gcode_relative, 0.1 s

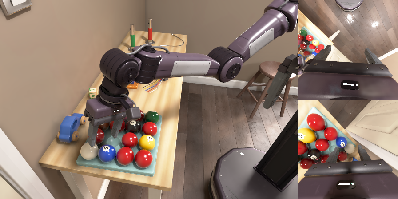R 744 -287 924, 32 -1 -95, 94 12 32, 61. L 511 24 1125, 0 0 -100, 0 100 0, 110. Camera 827 49 1344, -43 -62 -66, -83 56 1

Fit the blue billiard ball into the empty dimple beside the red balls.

T1 G91 G1 X-0.1 Y-1.4 Z-6.5 A0.8 B0.9 C0.0 S61.1
